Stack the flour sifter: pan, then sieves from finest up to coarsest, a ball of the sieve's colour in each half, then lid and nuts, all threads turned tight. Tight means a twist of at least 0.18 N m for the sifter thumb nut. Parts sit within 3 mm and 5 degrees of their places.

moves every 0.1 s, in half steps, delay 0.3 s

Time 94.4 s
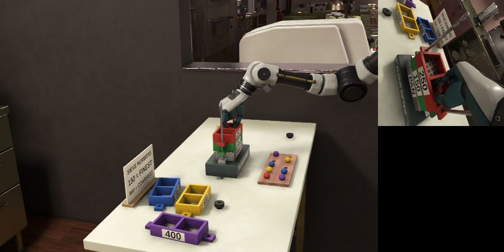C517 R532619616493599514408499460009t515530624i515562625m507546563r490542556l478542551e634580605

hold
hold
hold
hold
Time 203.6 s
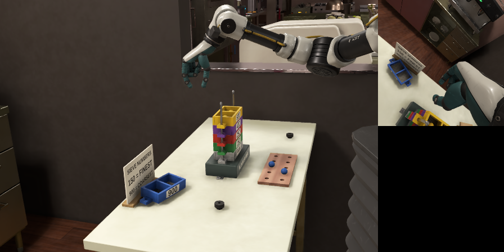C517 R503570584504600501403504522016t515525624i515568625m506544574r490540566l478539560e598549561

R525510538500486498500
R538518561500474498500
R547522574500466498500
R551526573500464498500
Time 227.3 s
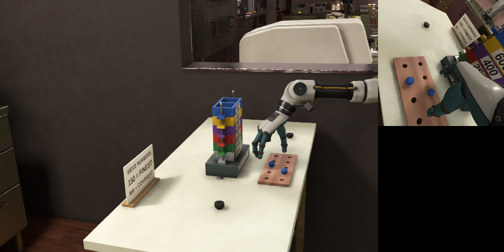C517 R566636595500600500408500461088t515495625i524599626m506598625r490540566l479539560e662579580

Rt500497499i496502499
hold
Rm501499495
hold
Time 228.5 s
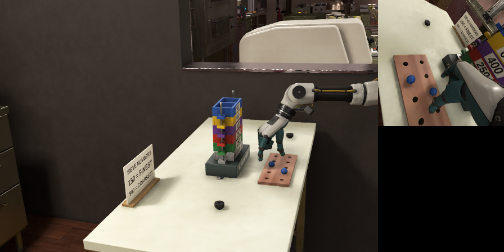C517 R566640595500600500408500461046t515504627i515588626m507543575r490540566l479539560e660582578

R502514498t500509500i500495500
Rt500510500i500494500
Rt500510500
Rt500505499i501490498m500500499r500500499l500500499
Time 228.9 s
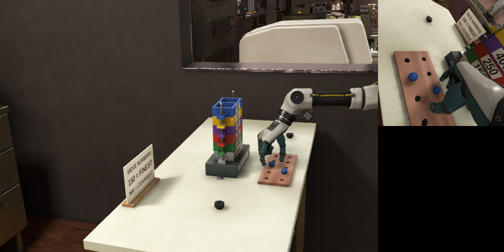C517 R566645596500600500408500461035t515510625i515575626m507543575r490540566l479539560e659583576

Rt500502500i500499500r500501500l500501500
R500498498t500501499i500497499
Rt499503500i499498500r500500501l500500501
Rt499505500i499496500
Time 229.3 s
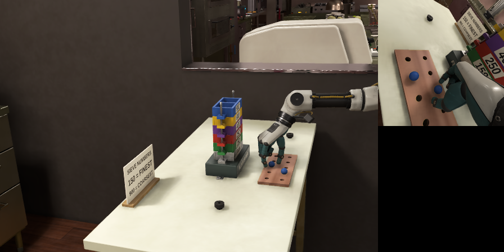C517 R566645596500600500408500461021t516520624i516568625m507543574r490540566l479539559e659583576

hold
Rt500504500i500497500
Rt500504500i500495500
Rt500504500
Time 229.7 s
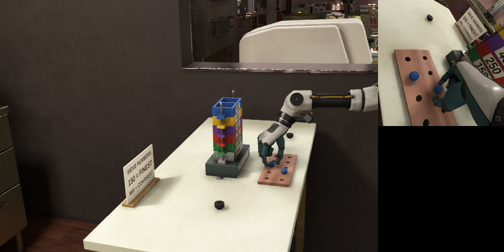C517 R566646596500600500408500461016t515524624i515566625m507543574r490540566l478539560e659584575

Rt500504500i500495500
Rt500504500i500501500
Rt500501500i500497499
Rt500505499i501493498m500500499r500500498l501500499
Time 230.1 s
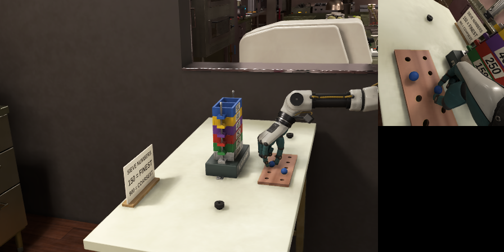C517 R566645596500600500408500461010t515528624i515563626m507543574r490540566l478539560e659584575

Rt501509498i502488497m500500497r500500497l501500497
R502494498t501511497i502487496
R500482500t501512497m500500497r500500497l501500497
R498464500m500500497r500500497l501500497
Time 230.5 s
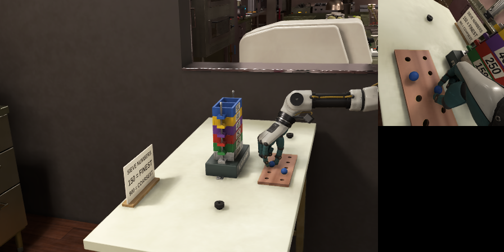C517 R566645596500600500408500461009t515529624i515562625m507543573r490540565l479539559e659583575

R489436505500500502500m500500497
R479414509502500502500m500500497r500500497l500500498
R474398514505500503500m500500497l500500498
R470388515507500503500m500500497r499500497l500500498
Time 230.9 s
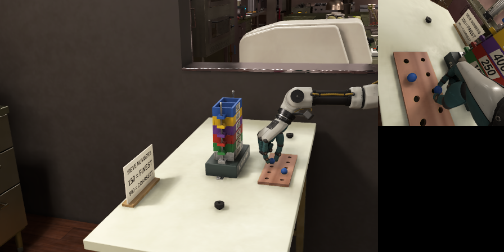C517 R565639596500600500408500461009t515529625i515561625m507544569r491540561l480539555e660581578

R473384516507500503500
R471384519507500503500i502489497m500500497r500501498l500501498
R470384521507498503500
R468388521507498503500
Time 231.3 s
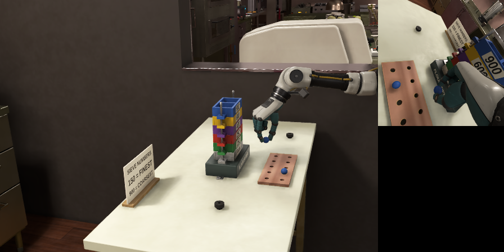C517 R559618600498600504408500461009t515529625i515561625m507544566r490540558l479539553e657574585

R460392525507500503500m500501499r499501499l500501499
R451400529507500503500
R438418534505500503500
R430442538505500503500r500502499l500501500
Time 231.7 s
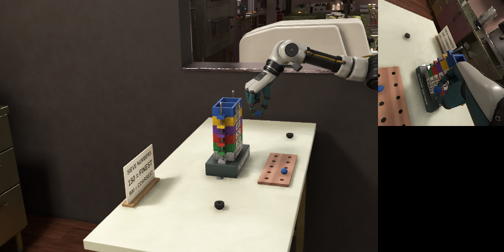C517 R552596605496599509408500460009t515529624i516561626m507544563r490541557l479540551e649567589

R426476537505500503500
R431506532505500503500
R453532519504500501500
R479544507
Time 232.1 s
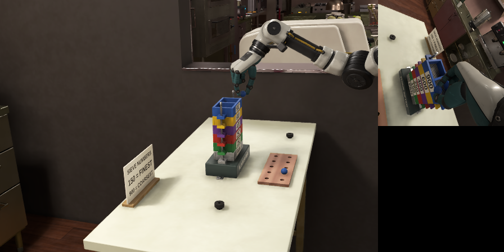C517 R539584613494599512408499460009t515529624i516561626m507545563r490543556l478542551e628564582

R497546503
R502540500502500502500t502512496
R502522498
hold
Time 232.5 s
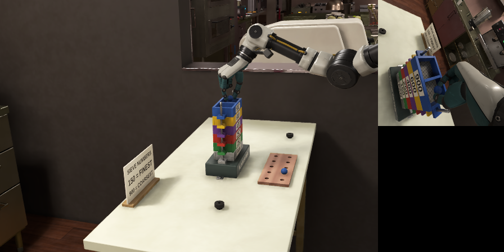C517 R532592616494599513408499460009t515529624i516561626m507545563r490543556l478542551e620563577

R502498498
hold
hold
hold
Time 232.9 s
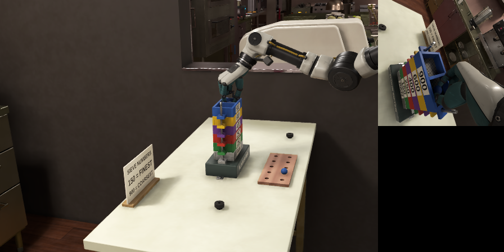C517 R532595616493599514408499460009t515529624i516561626m507545563r490543556l478542551e620564577

R503496497
hold
R505496497
hold
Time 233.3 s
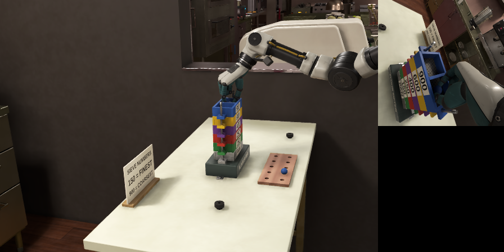C517 R532595616493599514408499460009t515529624i516561626m507545563r490543556l478542551e620564577

hold
R502496498
hold
hold
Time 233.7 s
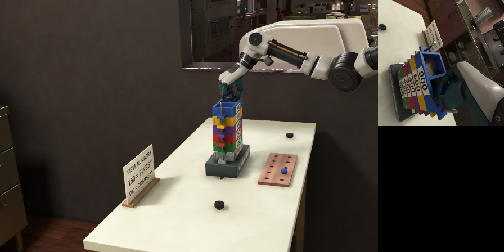C517 R532595616493599514408499460009t515529624i516561626m507545563r490543556l478542551e620564577

hold
R501496496
R499496494
hold
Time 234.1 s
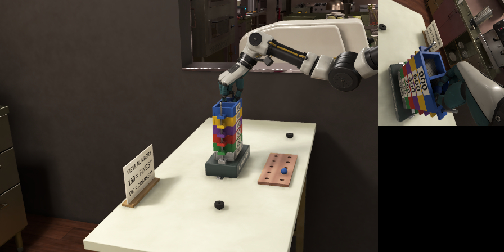C517 R532595616493599514408499460009t515529624i516561626m507545563r490543556l478542551e620564577

hold
hold
Rt502508498i501491497
R503496497t500503499i500497499
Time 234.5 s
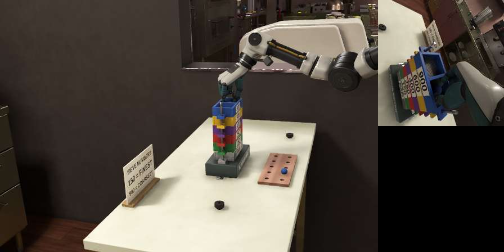C517 R531596616493599514408499460009t515529624i516561626m507545563r490543556l478542551e620564577

Rt500499500i500501500
Rt500497500i500503500
Rt500496500i500504500
hold
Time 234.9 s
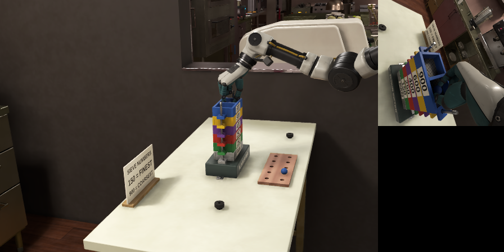C517 R532595615493599514408499460010t515528624i515562626m507545563r490543556l478542551e620564577

hold
Rt500497500i500503500
R503494497
R503480497t501496500
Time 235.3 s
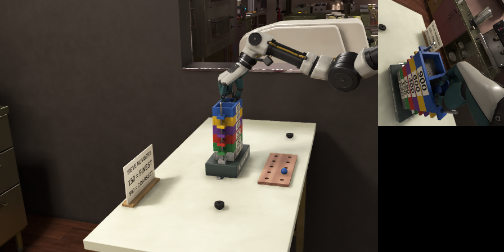C517 R532595616493599514408499460013t515527624i516564625m507545563r490543556l478542551e620564577

R503464495t501496501i500503501
R507452492t501500500i500504500m500500501r500500501l500500501
R514450489t500503501i500502500m500499505r500498504l501498503
R535456474498500498500i500500499m500498507r500499503l501497504
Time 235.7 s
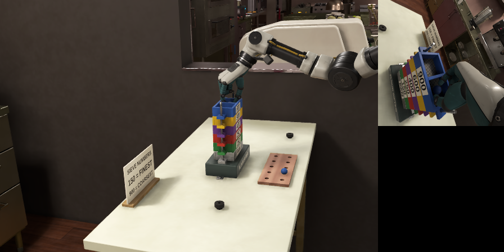C517 R532593615493599514408499460017t516523624i516567626m507545563r490543556l478542551e620563577

R556470457496500499500m499498507r500498506l500499503
R570496446493500497500t499501500m499500506l500500502
R573522441493500497500r500500504l500500502
R567550442493500495500m500500502r500500502
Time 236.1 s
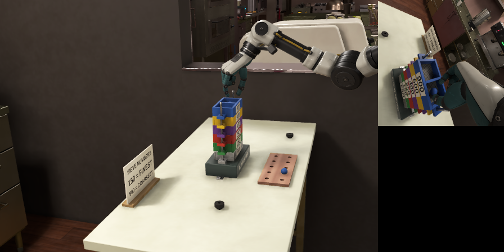C517 R538585611494599513408499460014t516526625i516568625m507543569r490541560l478539555e627565581

R560570446491498496500m500501502r500500502l500500502
R553584452491500496500r500500502
R548586457491500496500r500500502l501500502
R546588457491500496500
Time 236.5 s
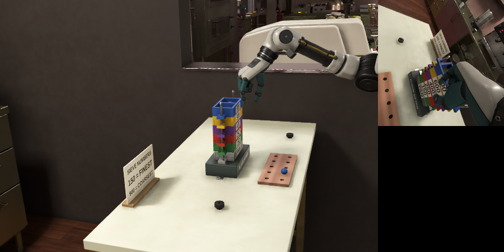C517 R551594600496600508408500460014t515526624i516568625m506543573r490540564l478539557e648569587

R544588460493502497500
R546588457493502497500l500500501
R547588455493500497500
R549584454
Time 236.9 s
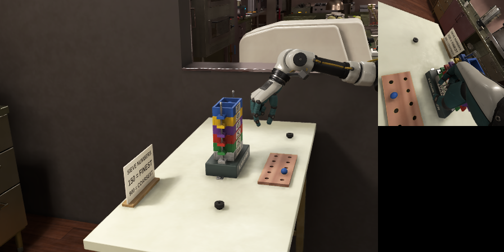C517 R561612592499600503408500461014t515526624i516568625m506544574r490540566l479539559e661572587

R547576455
R537560463
R525542476
R512522487
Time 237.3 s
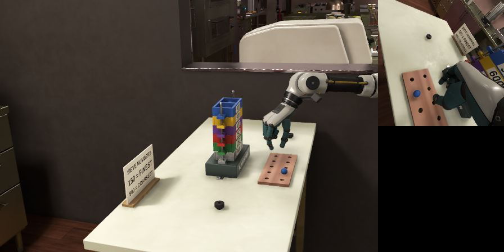C517 R570630583500600500408500461014t515526624i516568625m506544574r490540566l479539559e671578581

hold
hold
hold
hold
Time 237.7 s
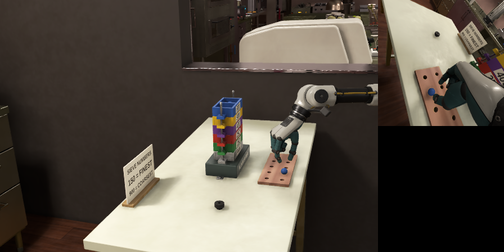C517 R574636580500600500408499461014t515526624i516568625m506544574r490540566l479539559e674581578

hold
hold
R498498498
hold
R498498498
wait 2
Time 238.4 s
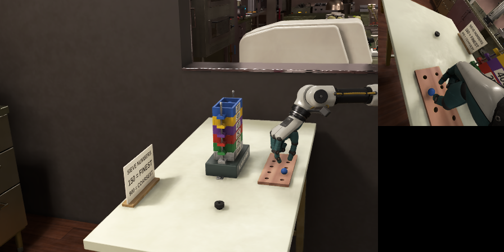C517 R573636580500600500408500461014t515526624i516568625m506544574r490540566l479539559e673581578

hold
R500518498t500496500i499503500
R500540498
R502548498
R500540498
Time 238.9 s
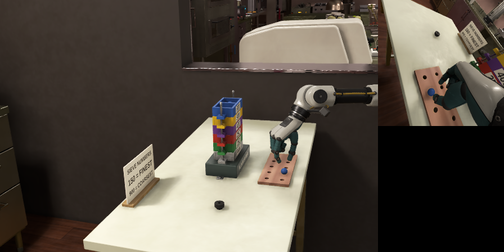C517 R573638580500600500408500461017t515525624i515569625m506544574r490540566l479539559e673582577

R500524498
hold
hold
R502498498
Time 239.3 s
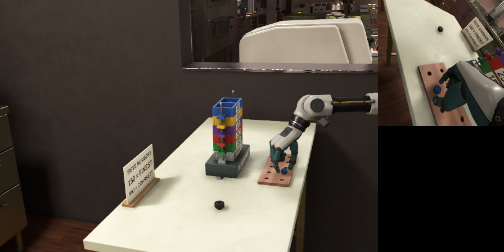C517 R573646580500600500408500461020t515523624i515571625m506544574r490540566l479539559e671586572

hold
Rt500506500i500496500
hold
Rt500506500
Rt500505500i500496500
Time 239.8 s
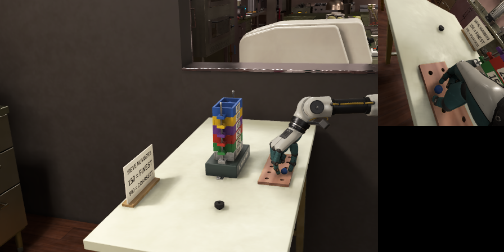C517 R573646580500600500408500461020t515523624i515571625m506544574r490540566l479539559e672586572

Rt500504500
Rt500501500i500496500
Rt500499500i500496500
Rt500502499i499500500
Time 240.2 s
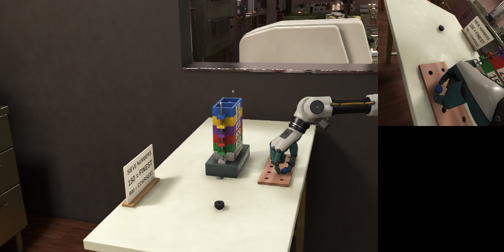C517 R574646580500600500408500461011t515529625i515566625m506544574r490540566l479539559e672586572

Rt501507498i501497499m500500499r500500499
Rt501512497i501493498m500500497r500500497l500500497
Rt501512497i502489497l501500497
Rm500500497r500500497
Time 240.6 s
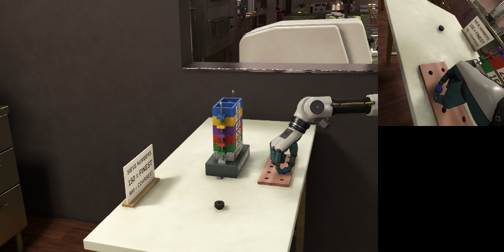C517 R573646580500600500408500461010t515529624i515565625m506544574r490540566l479539559e672586572

R498490498m500500497r500500497l501501498
R498476498m500500497l500500498
R488456503m500500497r500500497l500500498
R476438511m500500497r500500497l500500498
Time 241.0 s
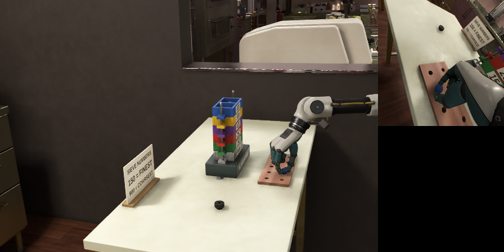C517 R574646580500600500408500461008t515532624i516564625m506544571r490540563l479539556e672586572

R459420517500502500500
R451410521m500500497r500501497l500501498
R449402521
R452398523m500500497l500501498
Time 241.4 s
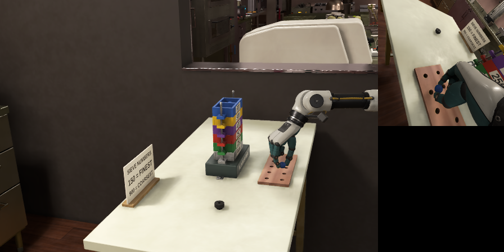C517 R570636581500600500408500461008t515532624i516564625m506544567r490540559l479540554e668582577

R454398522r499501499
R454398522
R452400523
R450400523500500502500m500501499r500501499l500501500
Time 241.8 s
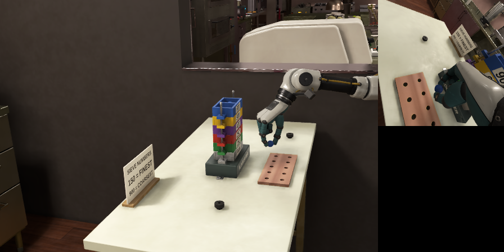C517 R560617586500600500408500462008t515532624i516564625m506544564r490541557l478541552e658577582

R446404524
R440406527
R432422527
R424442529
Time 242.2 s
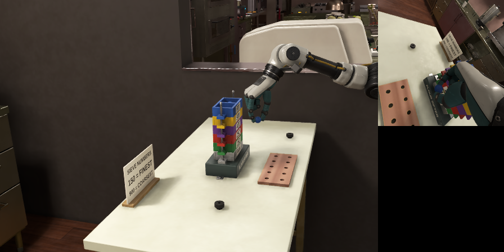C517 R550598591499600500408499462008t515532624i516564625m506545563r490542556l478542551e643572583

R424472527
R427500524500500502500
R446526516
R471542508
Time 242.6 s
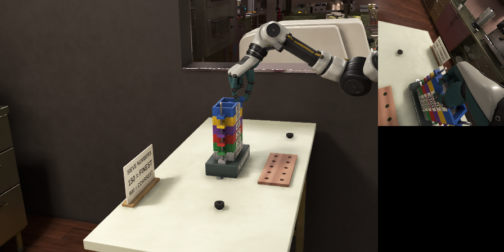C517 R536584597499600499408499462008t515532624i516564625m506545562r490543556l478542551e621566576

R493546504
R502540500
R504528499
R502512498
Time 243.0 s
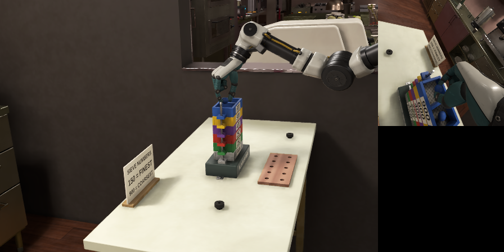C517 R526590601499600499408498461008t515532624i516564625m506545562r490543556l478542551e613563572

hold
hold
hold
hold
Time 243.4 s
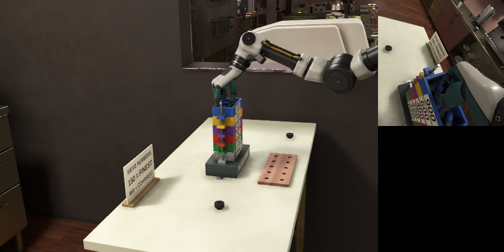C517 R526596601498600499408498462008t515532624i516564625m506545562r490543556l478542551e614564571

hold
R505496497
hold
hold
hold
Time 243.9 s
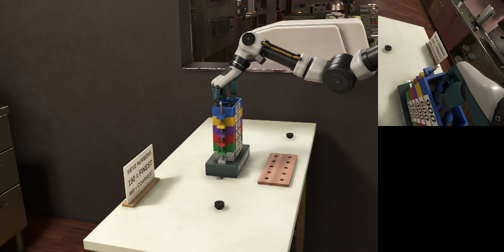C517 R526596601498600499408498462008t515532624i516564625m506545562r490543556l478542551e614564571

Rt502508498i501492498
Rt500503499i500497499
Rt500499500i500501500
Rt499497500i500503500
Rt500498500
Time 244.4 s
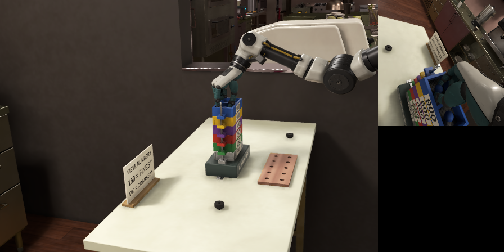C517 R527596601498600499408498462008t515531624i516564625m506545562r490543556l478542551e614565571

hold
R503492497t500498500m500500501r500500501l500500501
R503478497
R504460499i500499500m500499503r500499502
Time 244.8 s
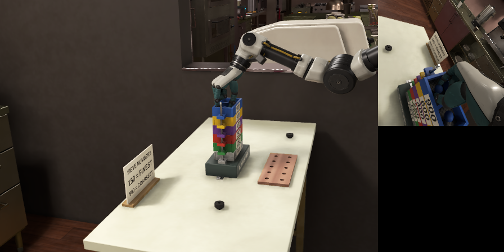C517 R527596601498600499408498462012t515529624i516567625m506545562r490543556l478542551e614565571

R506448501500502500500t500499500i499500500m500499505r500498503l501497503
R513446503500506500500m500500506r500497504l501498503
R532446514500516500500t500499500m500500503r500499506l501497504
R553450527500526498500m500500502l501498503
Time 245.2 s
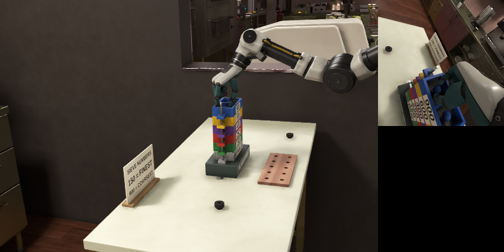C517 R527591601498600499408498462013t515527624i516567625m506545565r490542558l478542552e614563572

R572466537500534498500m500500502l501499503
R578486540500536498500r500500502
R583504541500536498500m500500502r500500502
R580514540500534500500m500500502l500500501
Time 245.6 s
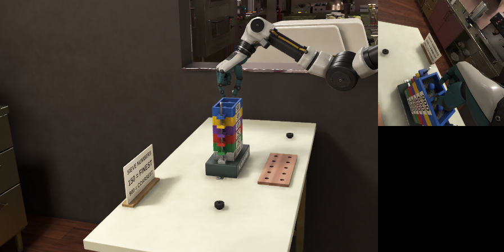C517 R534581605499600500403499474014t515527624i515567625m507544569r490540564l479538557e624564580

R567514532500526500500m500500502
R548508522500518500500m500500502l500500501
R527502510m500500502l500501501
hold
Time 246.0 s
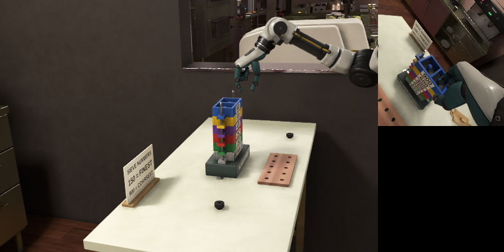C517 R550583614499600500400499498014t515526624i515567625m507544571r490540566l479538558e647562592

Rm499500502
hold
hold
hold
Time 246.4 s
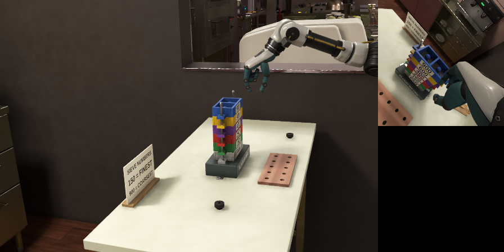C517 R555584616499600500400499504014t515526624i515567625m507544573r490540566l479539559e653559594

hold
B500497501
B500492501
B500487502
B499482504
